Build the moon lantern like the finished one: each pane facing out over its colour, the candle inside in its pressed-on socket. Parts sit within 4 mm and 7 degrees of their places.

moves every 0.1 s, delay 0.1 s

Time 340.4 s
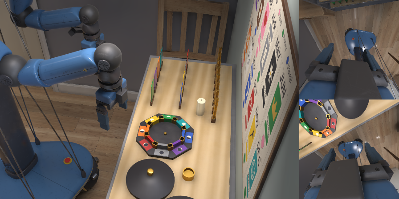C544 R478699437500600500452500413094e404665453 L449727541500600500452500412094e376684568

hold
R500498500 L500498500
R500494500e500495500 L500494500e500495500
R500492500e500492500 L500492500e500492500
Re500494500 Le500494500
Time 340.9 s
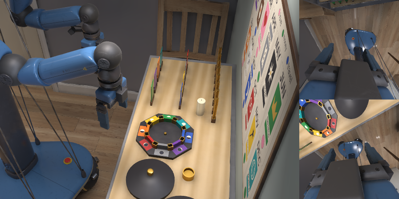C544 R478697437500600500452500413094e404663453 L449725541500600500452500412094e376682568

hold
hold
R500499500
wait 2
B502500501
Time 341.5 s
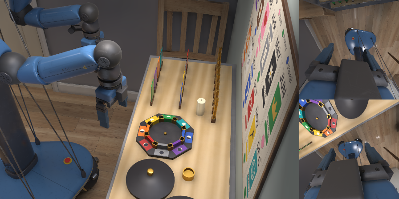C544 R478697437500600500452500413094e404662453 L449725541500600500452500412094e376682568

B506501504
B510502508
B515503511
B520504514
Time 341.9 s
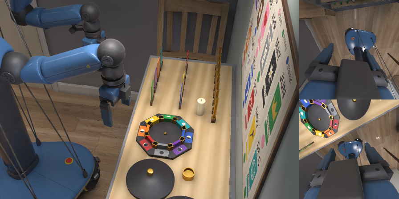C544 R482696438500600500453500412094e407662453 L451725542500600500453500412094e377682568

B524505517
B527506520
B530506522
B532507523
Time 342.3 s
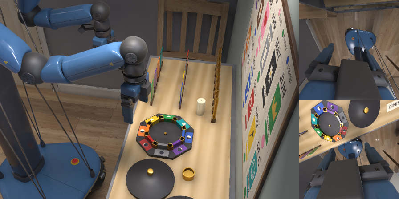C544 R500697443500600500459500409094e425662453 L463725544500600500459500409094e387682565

B534507524
B535508526
B536508527
B537508527
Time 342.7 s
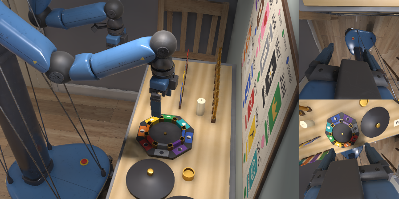C544 R518697449500600500465500406094e440662454 L474725548500600500465500406094e396682564

B537508527
B535508526
B533507524
B531506523
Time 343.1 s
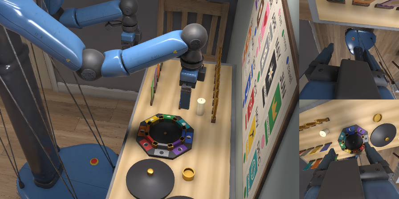C544 R540697458500600500473500404094e461662457 L488725553500600500473500404094e408682563

B529506521
B525505518
B522505516
L499499500 B518504513
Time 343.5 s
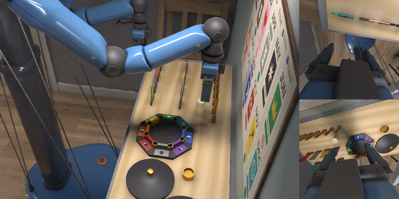C544 R555697466500600500479500402094e478662460 L498725558500600500479500402094e418682562

B514503510
B508501506
B504500503
hold
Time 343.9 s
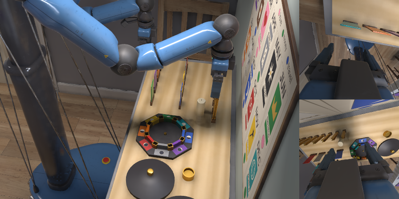C544 R562697471500600500481500402094e486662462 L502725560500600500481500402094e423682563

hold
hold
hold
hold
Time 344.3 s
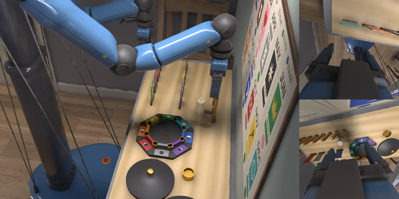C544 R561697470500600500481500402094e486662462 L501725560500600500481500402094e423682562

R495509486500499500466
R488518471
R482525461500497500500
R480527457500494500500
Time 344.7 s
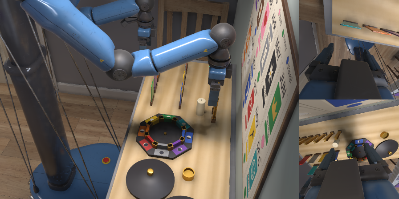C544 R559702462500600500483500401084e483665459 L502725560500600500481500402094e423682562

R480529455500493500500
R481529455500493500500
R481529456500492500500
R481529456499492500500
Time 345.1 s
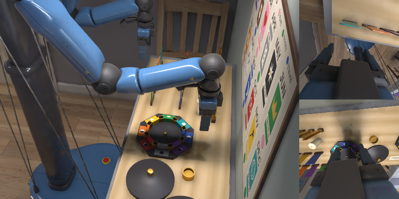C544 R550715442500600501494501400060e473672452 L502725560500600500482500402094e423682562

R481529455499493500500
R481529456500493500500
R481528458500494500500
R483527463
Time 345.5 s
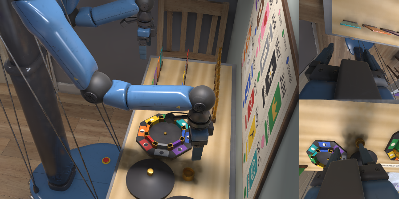C544 R541728423500600501505501400060e465675445 L502725560500600500482500402094e423682562

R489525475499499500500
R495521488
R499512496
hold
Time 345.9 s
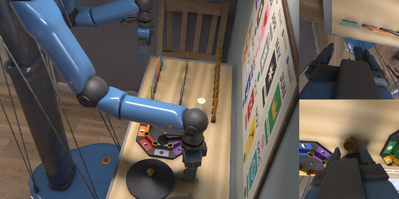C544 R537739413500600500507500400060e463676442 L502725560500600500482500402094e423682562

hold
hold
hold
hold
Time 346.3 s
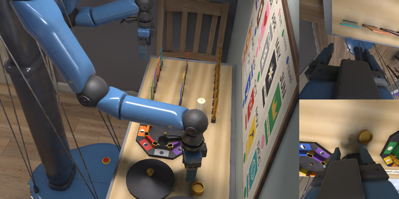C544 R537738413500600500507500400060e463676442 L502725560500600500482500402094e423682563

hold
R510494481 L508488489500500500460
R519490463 L518478476500500499500
R519497464 L529482462499500497500
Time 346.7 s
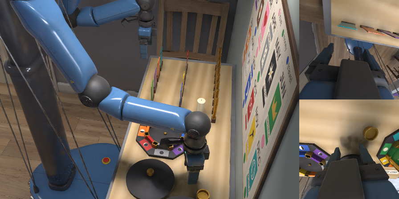C544 R540737408500600500507500400060e465675440 L504721557500600500482500402094e425682563

R513508476 L536491453499500496500
R507508488 L537495450499500497500
L537496450
L537497450499500498500
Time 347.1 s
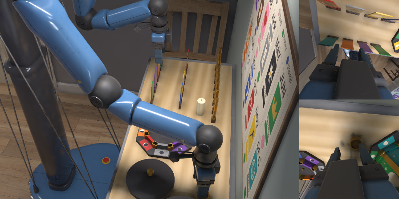C544 R545739399499600500507500400060e473668433 L519717536505600500482500402055e442685563

L537499450499500497500
R499500500 L537501450499500496500
L538502450498500496500
L539504449498501496500
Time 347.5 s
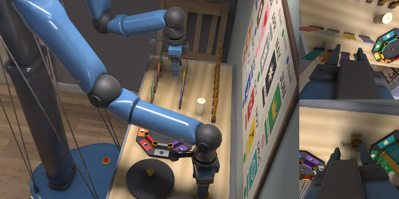C544 R545738399500600500507500400060e473668433 L535717514509600499482501402054e462683554

L538505450499501497500
L536506453499500497500
L533509457
L523515471
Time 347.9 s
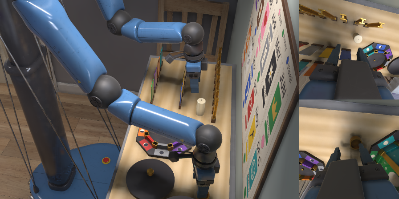C544 R545739399500600500507500400060e473668433 L551719493513599498481500402054e477677541

L512518485
L504513496
hold
L500501501
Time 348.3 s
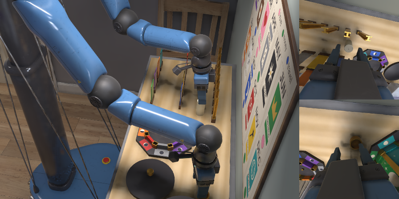C544 R545739399500600500507500400060e473668433 L556725486513599497481500402054e484672535

hold
R501499498
R504494490
R507490482
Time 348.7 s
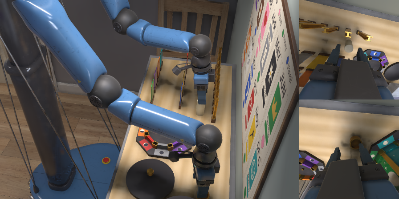C544 R545738397500600500507500400060e474667432 L556726486514599497481500402054e484672535

R506497484
R503507491
R501507497
hold
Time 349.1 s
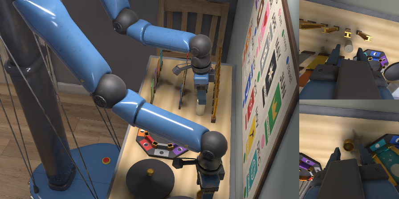C544 R547738392500600500507500400060e477664429 L556726486514599497481500402054e484672535

hold
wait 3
R499500499
hold
hold
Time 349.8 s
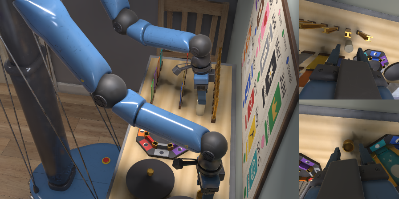C544 R547738392500600500507500400060e478664429 L556726486514599497481500402054e484672535

hold
R500510502
R500520503
R500517502
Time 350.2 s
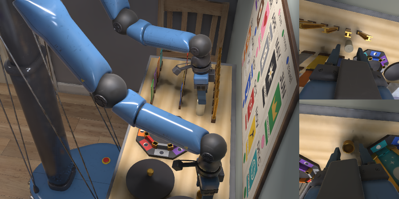C544 R547742393500600500507500400060e478664429 L556725487514599497481500402054e484672535

R500508500500500499460
R501502500500500499460
R500501500500500500460
hold
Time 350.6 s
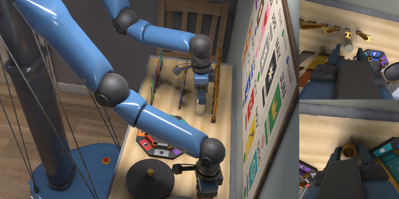C544 R547745393500600500507500400060e479663428 L556726486514599497481500402054e484672535

R499499500500500500460
R500499500500500500460
R500499500500500500490
R500499500500500500490
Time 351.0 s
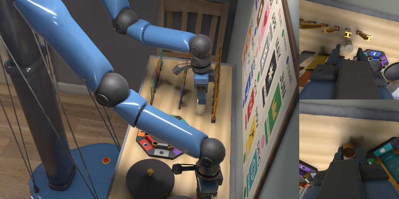C544 R547745393500600500507500400039e479662428 L556726486514599497481500402054e484672535

R499497502500500500490
R497485509
R492474519
R484476535 L499499501
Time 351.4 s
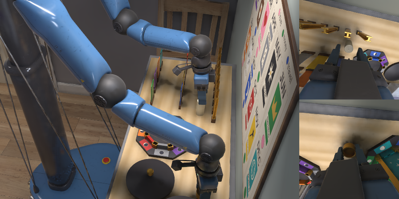C544 R546739397500600500507500400039e475667432 L556726486513599497481500402054e484672535

R478483548
R476489555
R476492556
R477495555
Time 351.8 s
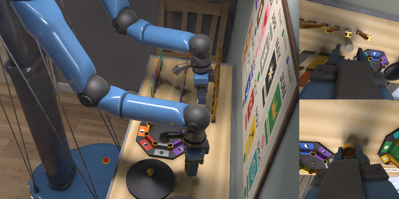C544 R536734419501600499507499400039e460678445 L556725487514599497481500402054e484672535

R477498555
R476500555
R476501555
R478503552
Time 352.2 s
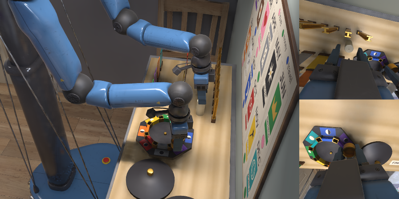C544 R527733440500600499507499400039e450682452 L556726487513599497481500402054e484672535

R480505546
R486510531
R493514516
R498510506
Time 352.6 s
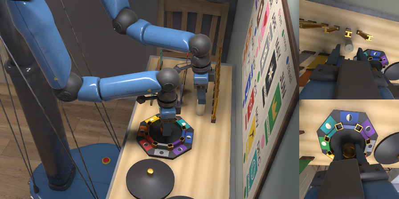C544 R520737457500600500507500400039e440684456 L556725487514599497481500402054e483672535

R500503501
hold
hold
hold
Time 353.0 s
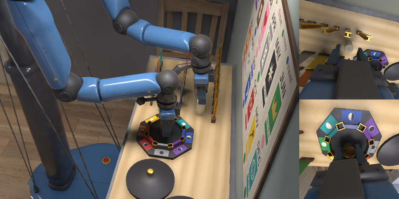C544 R520738457500600500507500400039e440684456 L556726486513599497481500402054e483672535

R500502500
R500505500
R500507499
R500508500
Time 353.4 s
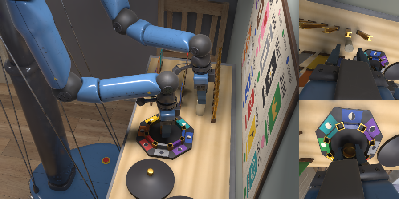C544 R520740457500600500507500400039e440684456 L556725487514599497481500402054e483672535

R500509500
R499510500
R500514500
R500515500
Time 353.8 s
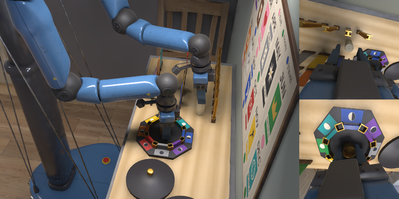C544 R520742457501600500507500400039e440684456 L556725487514599497481500402054e483672535

R500515500
hold
hold
R499511500
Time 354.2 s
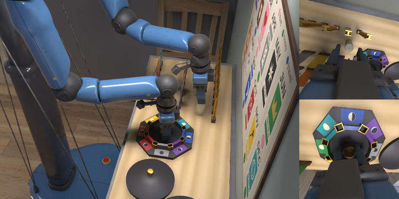C544 R520743457501600500507500400039e440684456 L556725487514599497481500402054e483672535

R499510500
R499505500
R499500500
R499498500
R500497500
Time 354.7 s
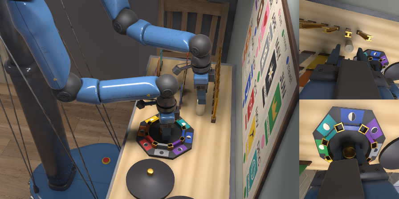C544 R520743457500600500507500400039e440684456 L556726487513599497481500402054e483673535

hold
hold
hold
hold
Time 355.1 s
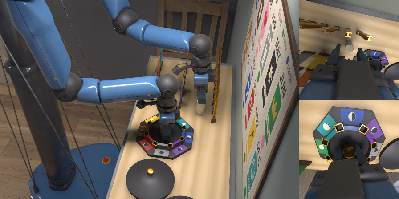C544 R520743457500600500507500400039e440684456 L556725487514599497481500402054e484672535

R500499500
hold
hold
hold
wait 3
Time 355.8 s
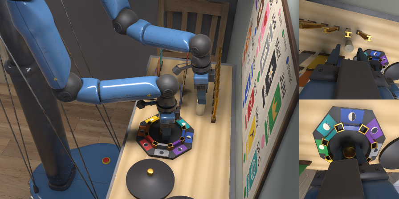C544 R520743457500600500507500400039e440684456 L556725487514599497481500402054e483672535

hold
R500500500500500500515 L499514499
L498528499
L498531500
L500526500
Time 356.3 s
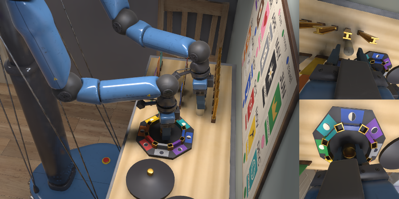C544 R520743457500600500507500400046e440684456 L556733486513599497481500402054e483672535

L500517500
R499496500 L500509500500500499474
R496478498
R490462494500501500500
